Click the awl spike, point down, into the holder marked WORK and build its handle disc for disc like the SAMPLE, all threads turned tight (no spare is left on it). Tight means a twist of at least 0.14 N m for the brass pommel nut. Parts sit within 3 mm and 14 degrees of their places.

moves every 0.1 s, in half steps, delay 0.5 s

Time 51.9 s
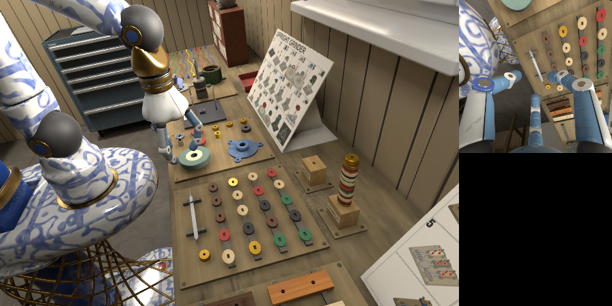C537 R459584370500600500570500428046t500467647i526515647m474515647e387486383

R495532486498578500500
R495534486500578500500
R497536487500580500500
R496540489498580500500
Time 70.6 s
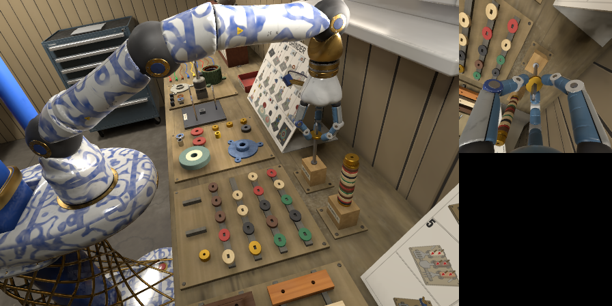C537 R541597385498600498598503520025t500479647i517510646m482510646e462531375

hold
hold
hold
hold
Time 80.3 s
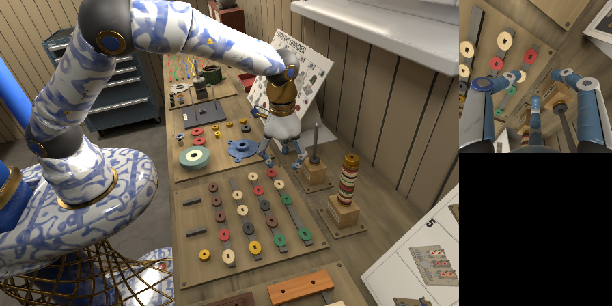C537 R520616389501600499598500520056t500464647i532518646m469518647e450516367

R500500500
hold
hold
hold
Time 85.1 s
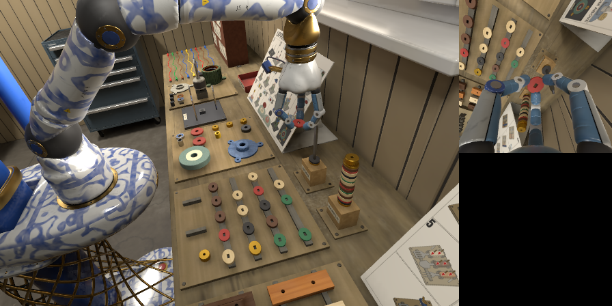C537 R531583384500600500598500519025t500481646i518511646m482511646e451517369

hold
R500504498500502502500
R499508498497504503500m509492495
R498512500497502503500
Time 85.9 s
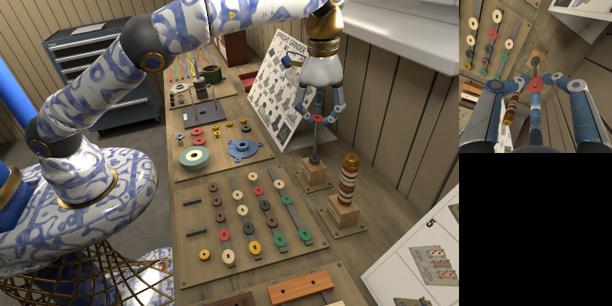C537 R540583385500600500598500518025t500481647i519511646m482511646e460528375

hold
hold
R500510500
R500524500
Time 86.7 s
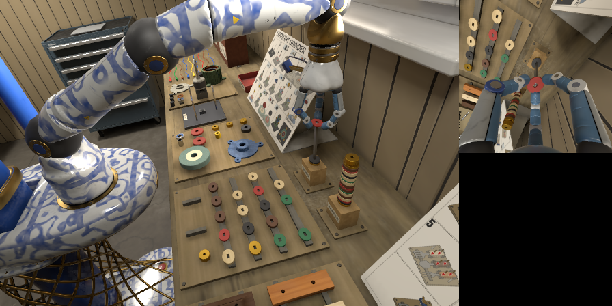C537 R540586385498600498599502517025t500481647i519511646m482511646e461529375

R498558500
R500540500i492493496m508492496
R500520500
hold
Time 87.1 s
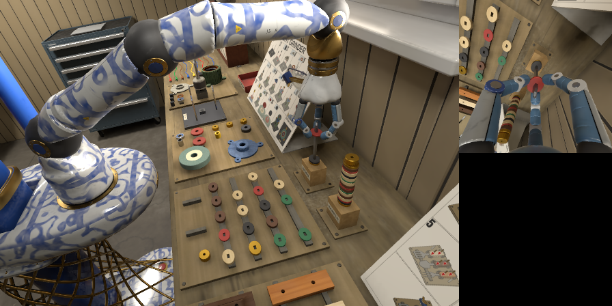C537 R540595385498600498599502517025t500481647i519511646m482510646e461530374

hold
hold
hold
R500500500t500505498i496496498m504496498
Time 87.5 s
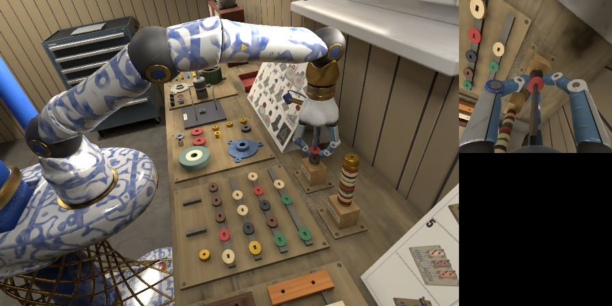C537 R540608385498600498599502517025t500481647i519511646m482510646e463533372

Rt500501500i499500500m501500500
R496488499t500499500i501500500m499501500
R490476498t500498500i502501500m499501500
R468478495t500498500i502501500m498500500
R445492489t500497500i502501500m498500500
R429514485502500500500t500490500i507503500m494502499e455444463
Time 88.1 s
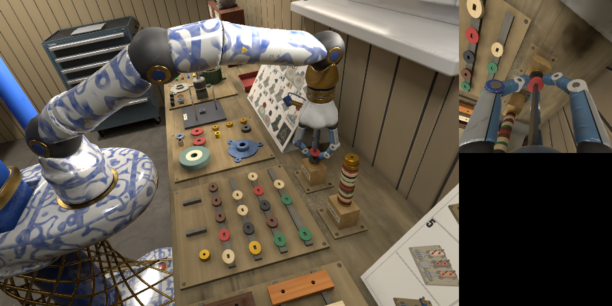C537 R540609385498600498599502517026t500481647i519511646m481510646e463533372

R430538483t500486500i511506500m490506500
R438560483502500499500i509505500m492505500
R448568484502498499500i504502500
R462556487
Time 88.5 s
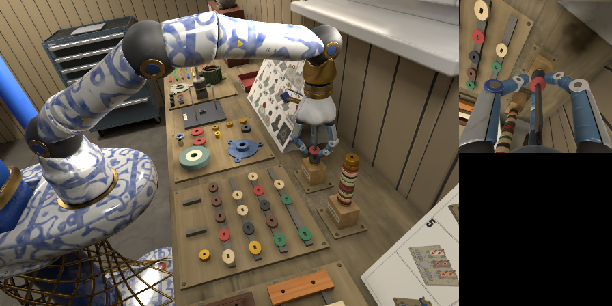C537 R538605385499600498599502517033t500479647i522513647m478513647e460528371

R475538492
R488518497
hold
hold
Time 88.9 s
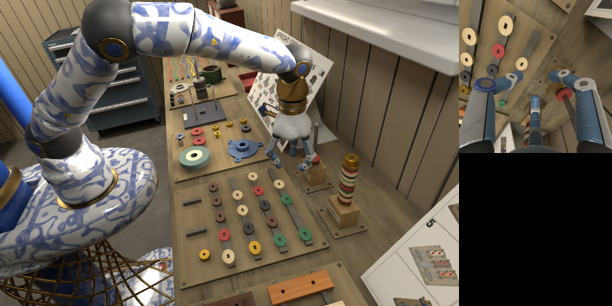C537 R523613381500600499599501517052t500466647i530518646m470517647e451518364

hold
hold
hold
R500510500t500504500i498499500m503499500
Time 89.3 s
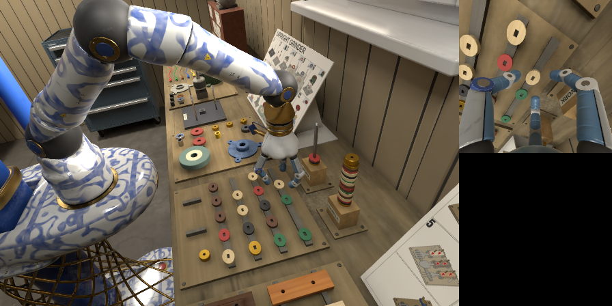C537 R517622379500600500598500518055t500464647i531518646m469518647e450518362

R500520500t500506500i496498500m505498500
R500522500500500498500t500506500
R500518500t500506500i496498500m504497500
R500512500t500506500i496498500m504497500
R500508500t500506500i496498500m504497500
Rt500506500i496498500m505498500
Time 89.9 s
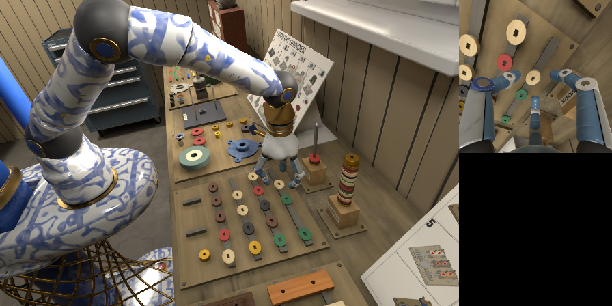C537 R517623379500600500598500518055t500464647i531518646m469518647e451518362

Rt500506500i496498500m505498500
Rt500506500i496497500m505498500
Rt500506500i496497500m504497500
Rt500506500i496497500m504497500
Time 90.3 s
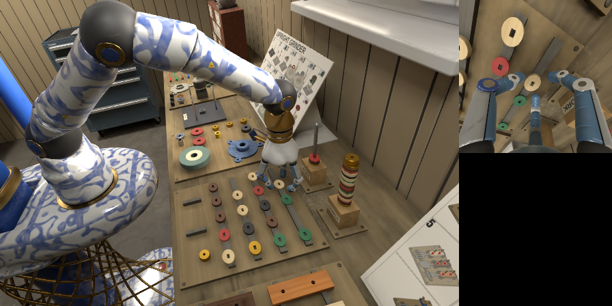C537 R517627380500600500598500518042t500473647i526515646m475515647e452520362

R500498500t500503499i498499499m502498499
R500484500t500506497i494496497m507496497
R502464500t500509495i490494495m511493494
R506440501i489493495m512493494
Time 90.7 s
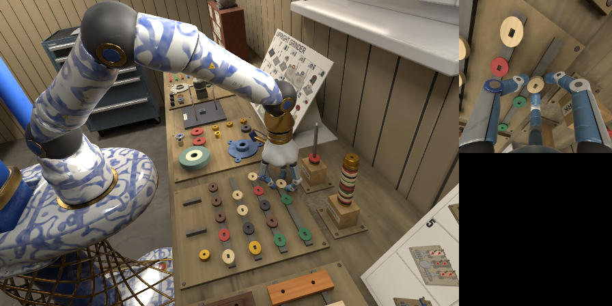C537 R517628380500600500598500518030t500480647i522513646m480512647e452520362

R511420505
R519408507e483480504
R523404507m510493495e488486505
R527402508t500509496i489494495e493490511
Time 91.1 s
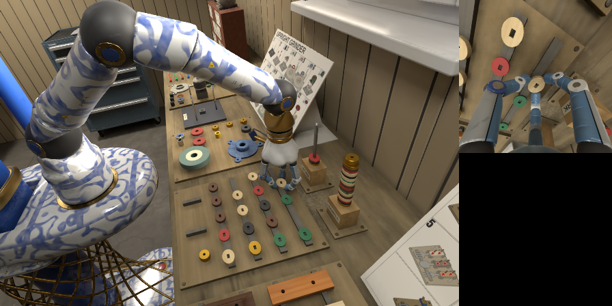C537 R517626380500600500598500518027t500482648i520512647m481511647e451519362

R526404510
R532412512
R542424512
R557452511
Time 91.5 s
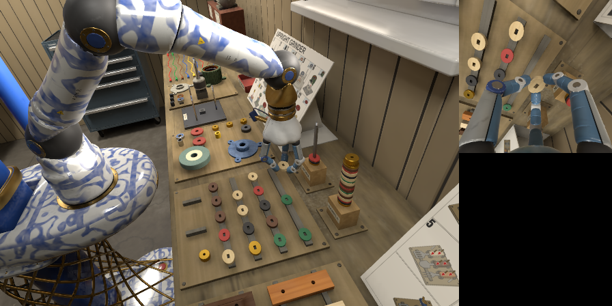C537 R520610380501600500598499518025t500482647i520512646m482511646e447514363

R567480512
R559498512
R539504507
R520502503
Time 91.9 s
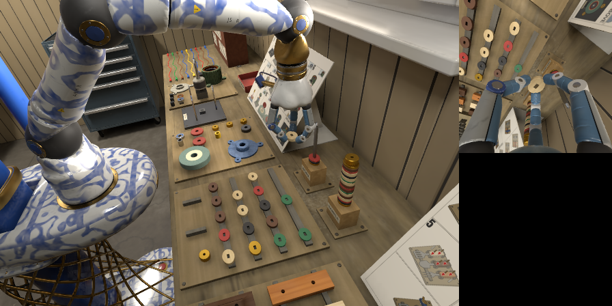C537 R526589382501600500598499518025t500482647i520512646m482511646e447513366

R508502502
hold
hold
R499504498500486500500
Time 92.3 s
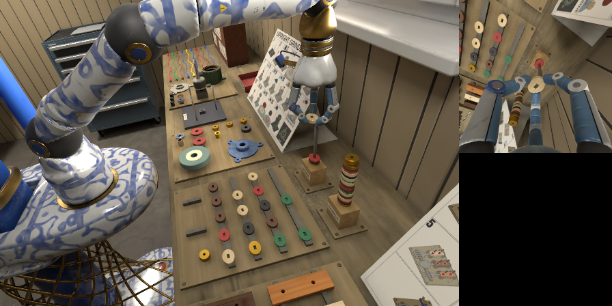C537 R538582385500600501598500518025t500482647i520512646m482511646e458524373

R497506497500476502500
R497508497500482502500
R498510500
R498508500
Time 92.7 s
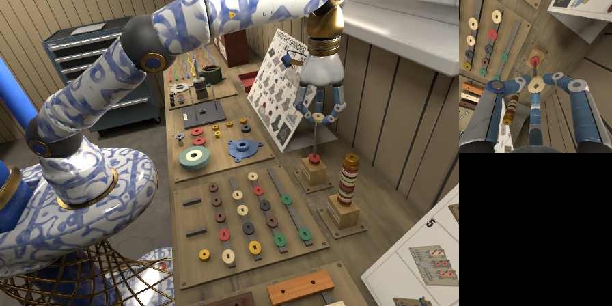C537 R541583385500600500598500518025t500482647i520512646m482511646e460528375

R500504500
R500502500
Ri490493496m511494495
R500500500
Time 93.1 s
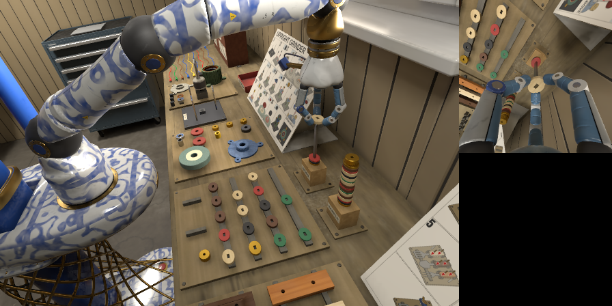C537 R540584385499600500596501529025t500482647i520512646m482511646e460528374

hold
R500502500
R500512500
R500524500
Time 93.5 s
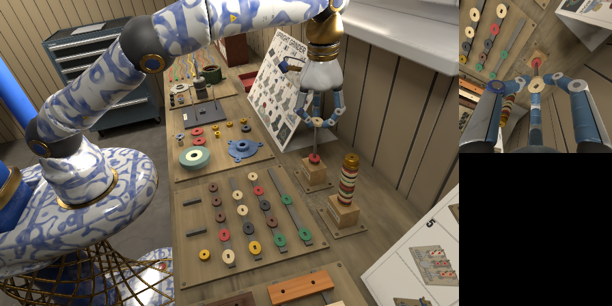C537 R540585385499600500596501529025t500482647i520512646m482511646e460528374

R500542500
R500558500
R500570500
R500574500
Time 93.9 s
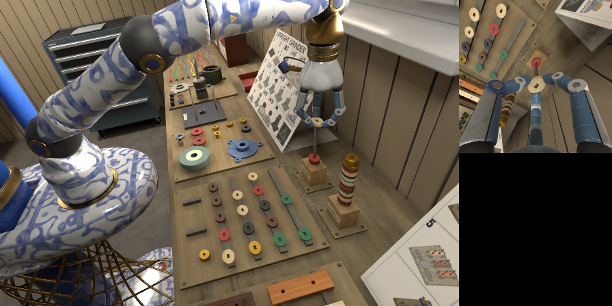C537 R540586385499600500596501529025t500482647i520512646m482511646e460528374

R500560500e505514487
R500542500e503512488
R500520500
hold
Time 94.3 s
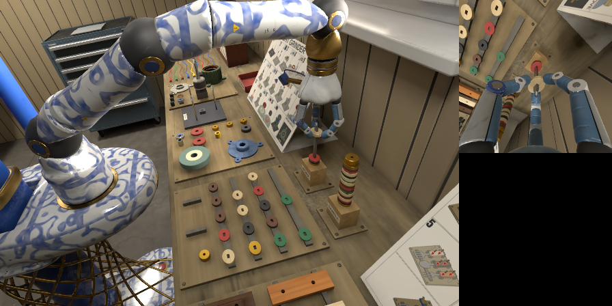C537 R540595385499600500596501529025t500482647i520511646m482511646e461529372

hold
R500500500
Ri489494495
Rt500504498i494497498m505497498
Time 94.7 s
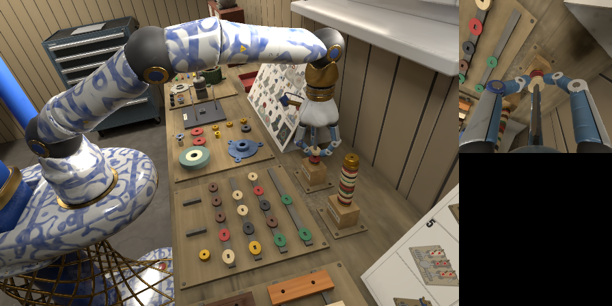C537 R540608385499600500596501529025t500482647i520511646m482511646e462532370

R500500500t500499500i500499500m501500500
R498494500i501500500m499500500
R496482499t500499500i502501500m499501500
R483476494t500498500m498501500
R462484487t500497500i502501500m498501500
R444496474500502500500t500490500i507504499m493503499
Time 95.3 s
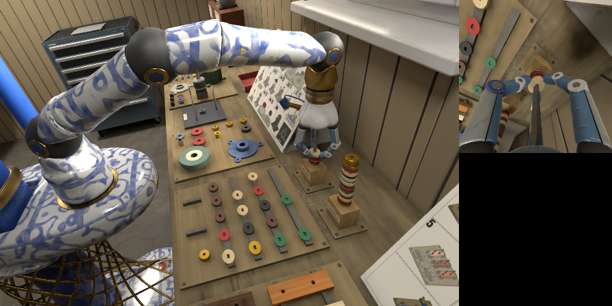C537 R540609385499600500596501529025t500482647i520512646m482511646e462532370

R434508460500504500500t500485500i512507499m488506499
R433522443500504500500i509505500m490505500
R440534430500506500500i504502500m495502500
R446542424502508500500i499500500
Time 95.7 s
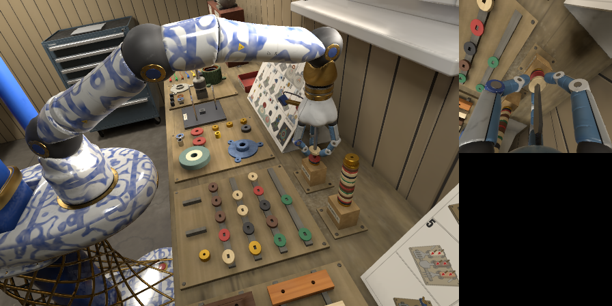C537 R539606385499600500596501529031t500480647i523513647m479514647e460530369

R451542423501508502500
R452540427500508502500e475496457
R454536434500508500500
R462530444500506500500
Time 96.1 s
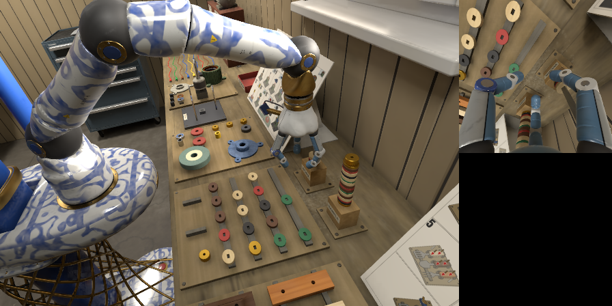C537 R525608376500600499596500528055t500467647i532518646m469518647e450518362

R474522461500504500500
R485512478
R494504490
hold
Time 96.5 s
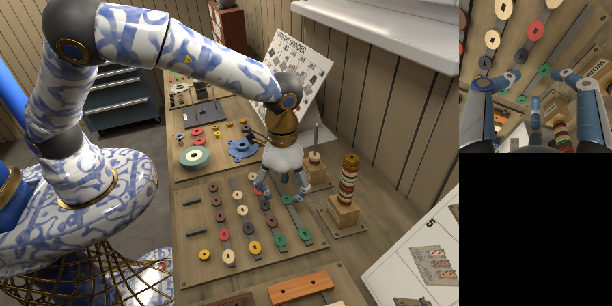C537 R514617360500600500598500522056t500464647i532518647m469518647e444515353

hold
hold
hold
R500510500t500506500i496497500m504497500
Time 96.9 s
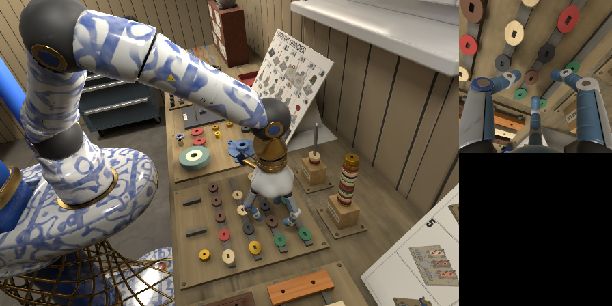C537 R508622351501600500598499519056t500464647i531518647m469518647e440514348

R500520500
R500522500t500506500i496497500m504498500
R500520500t500506500i496498500m505498500
R500514500t500506500i496498500m505498500
R500508500t500506500i496498500m504498500
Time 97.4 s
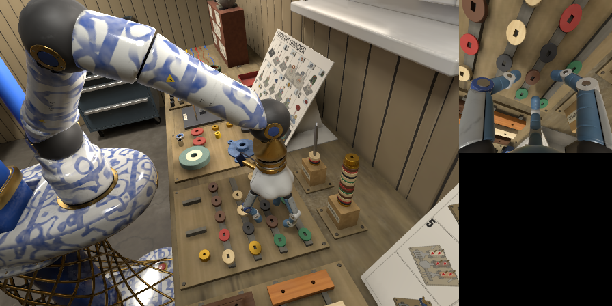C537 R508622350500600500598500519056t500464647i531518647m469518647e440514348

Rt500506500i496498500m504497500
Rt500506500i496498500m504497500
Rt500506500i496498500m504497500
Rt500506500i496498500m505498500
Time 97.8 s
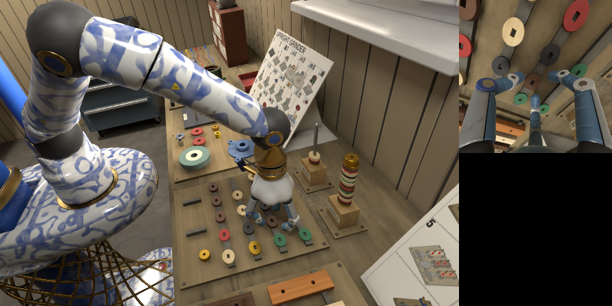C537 R508627350500600500598500518045t500471647i527515646m473515647e442517348

Rt500501499i496498500m505498500
R500496500t500503498i498499499m502499499
R502482500t500506497i494496497m506496497
R503464505t500510496i490494495m509494495
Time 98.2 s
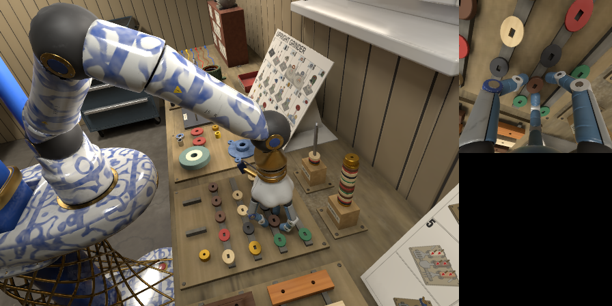C537 R508628350500600500598500519032t500479647i523513647m478513647e442517347

R508442516t500510496i489493495m511493494
R517428531
R528424546
R536424558500500502500
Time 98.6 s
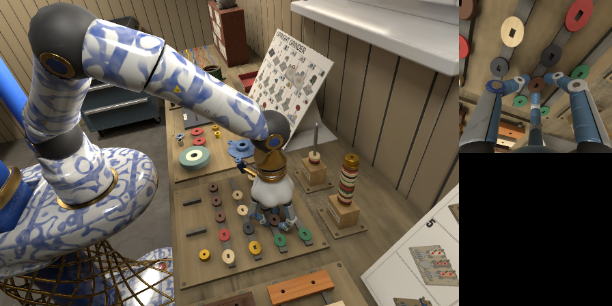C537 R508628350500600500598500519028t500481647i521512647m481511647e442517347

R536428564
R538428565
R538426565
R539430563
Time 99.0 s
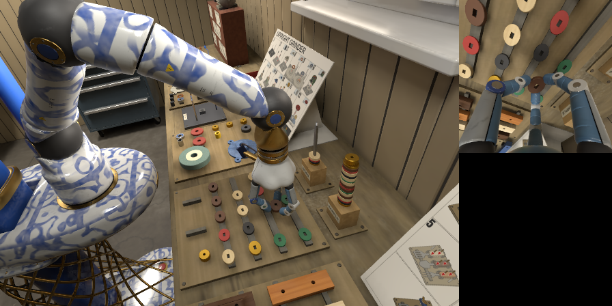C537 R510616354501600500598499518025t500482646i520512646m482511646e440512351

R543434562e528518529
R550442557
R564462544
R571484531
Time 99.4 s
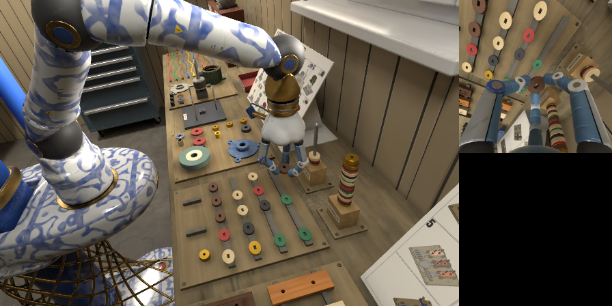C537 R518599367500600500598500518025t500482646i520512646m482511646e442510359

R562500517
R543504508
R522504503
hold
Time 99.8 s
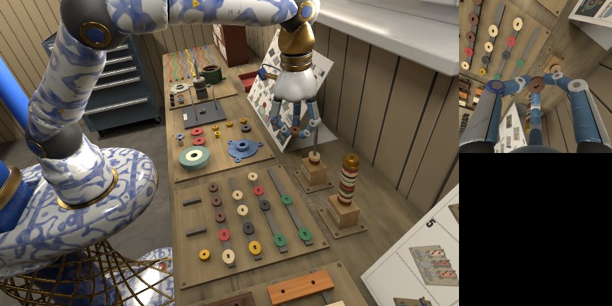C537 R527584381500600500598500518025t500482646i520512646m482511646e448514366

hold
hold
R499504498500492500500
R495508495500482500500
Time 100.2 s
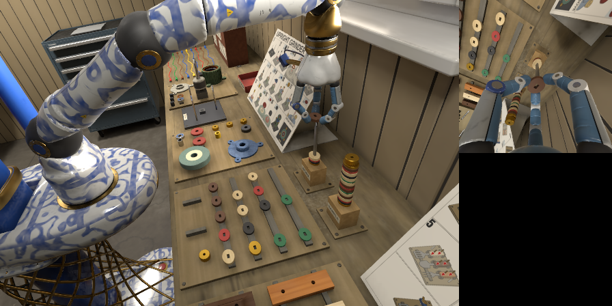C537 R540582385499600500598501518025t500482646i520512646m482511646e460528374

R497510495500486498500
R498510500
R500508502
R500504500
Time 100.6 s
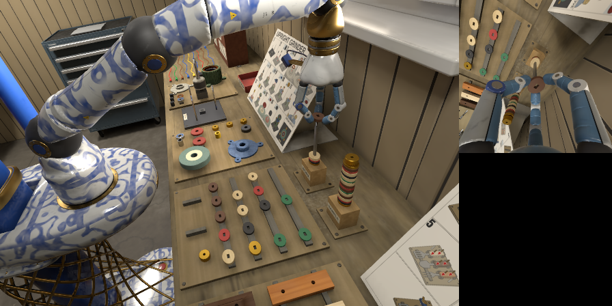C537 R541583386500600500598500518025t500482646i520512646m482511646e461529375

hold
hold
R500500500
hold
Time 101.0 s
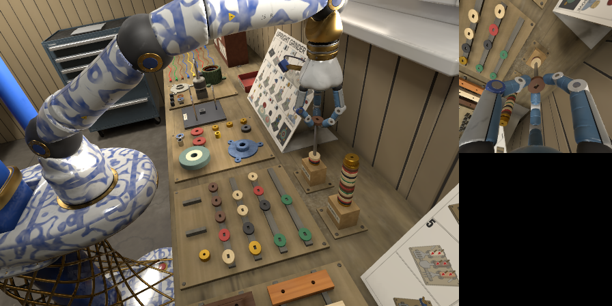C537 R540585385500600500596500527025t500482646i520512646m482511646e460527373

R500502500
R500512500
R498524500
R498542500
R500558500
R502570500
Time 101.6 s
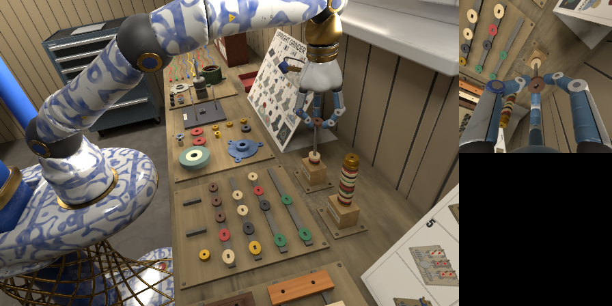C537 R540586385501600500596499527025t500482646i520512646m482511646e459527373

R500574500
R500560500
R500540500
R500520500i489493495m509493496
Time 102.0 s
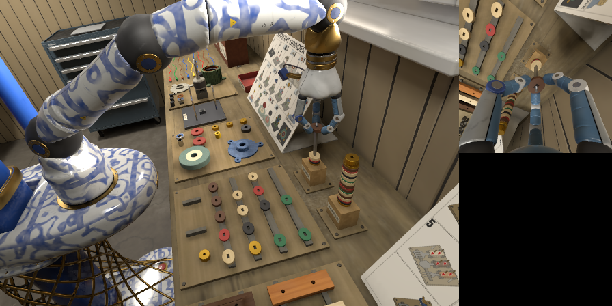C537 R540591385500600500596500527025t500482646i520512646m482511646e459527372

hold
hold
hold
R500500500t500504499i495496498m505497498
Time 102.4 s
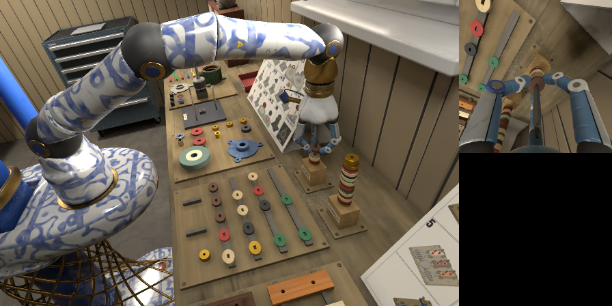C537 R540606385500600500596500527025t500482646i520512646m482511646e461531370

R498500500t500501500i500500501m501500500
R496488499t500499500i501501500m499501500
R490476498t500499500i501501500m499501500
R469478491t500498499i502501499m498501499e478468478
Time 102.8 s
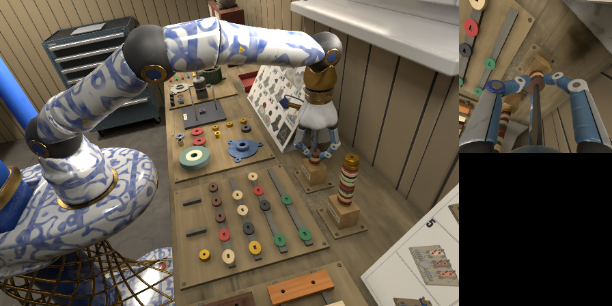C537 R540609385501600500596500527025t500482647i520511646m481510646e461531370

R446490487t500497499i502500499m498500499
R422510492501502502500t500489500i506503499m494502499
R411526504501504502500t500485500i511506500m489506500
R408542515500506502500t500487500i509505500m492505500
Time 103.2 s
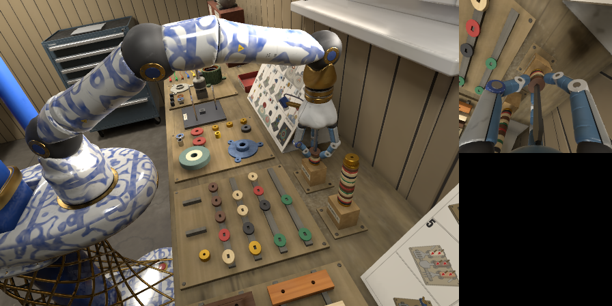C537 R540607385501600500596499527029t500481647i521513647m480512647e461531370

R408550523500508502500i504502500
R416550525500508502500m499501500
R425546521500508500500
R443534515500506500500
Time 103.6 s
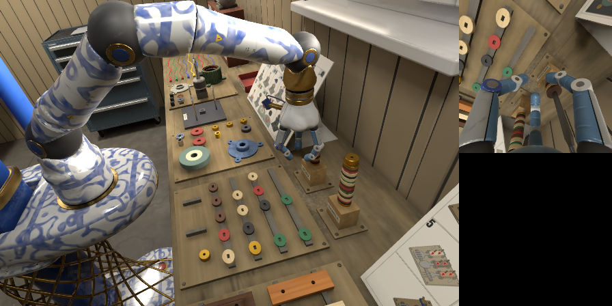C537 R527607383500600500597500526039t500475647i525515646m475514646e453520365

R462520512501504502500
R482510506
hold
hold
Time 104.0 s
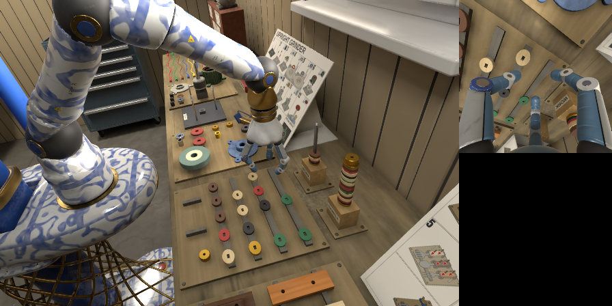C537 R508618388501600500598500520056t500465646i532518646m469518646e445511365

hold
hold
R498510500t500504500i496498500m504498500
R498520500
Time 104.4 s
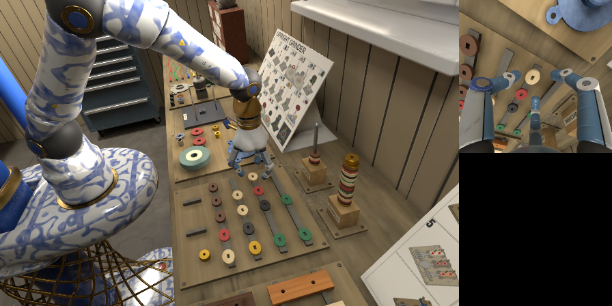C537 R501622390500600500598500518056t500464646i532518646m469518646e442508367

R500522500500498500500t500504500i496498500
R500520500t500504500i496498500m504498500
R500514500t500504500i496498500m504498500e508508494
R500508500t500504500i496498500m504498500
Rt500504500i496498500m504498500
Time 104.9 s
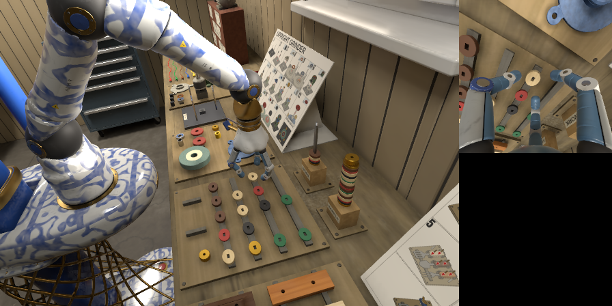C537 R500624390500600500598500518053t500466646i530517646m470517646e443509367

Rt500504500i496498500m504498500
Rt500504500i496498500m504498500
Rt500504500i496498500m503498500
Rt500504500i496498500m503498500
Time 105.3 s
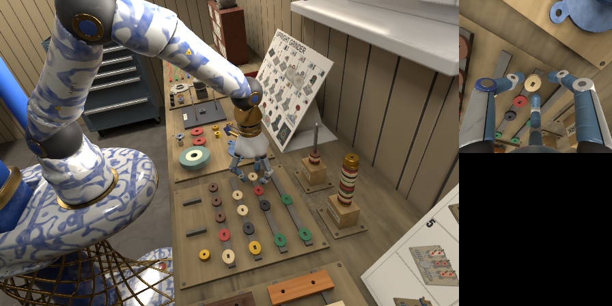C537 R501628390500600500598500519043t500471646i526515646m475515646e445511366

R500496500t500504500i496497500m503498500
R500480500t500504500i496497500m504498500
R504460499t500501500i500499500m500499500
R517436496t500503499i496497498m504497498
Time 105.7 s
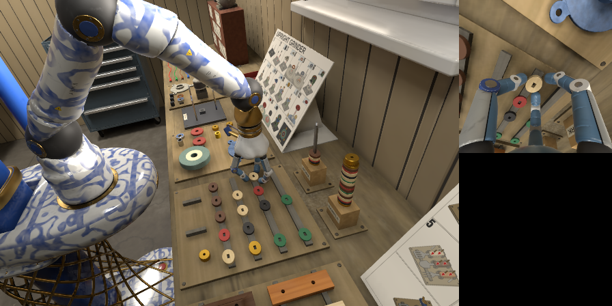C537 R501628390500600500598500518033t500476646i521513646m479513646e445511366

R533418491t500506497i491495496m508495496
R548412487t500509496i489494494m511494494
R559410483i490494495m510494495
R564412482
